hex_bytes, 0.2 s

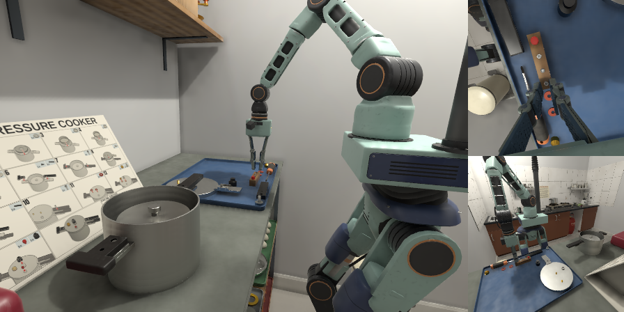R 100 262 958, 0 100 0, -97 0 23, 16. Base. Camera 1124, 0 23 97, 100 -2 0

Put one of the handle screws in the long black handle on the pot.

7FA804892800800800E2E800800800
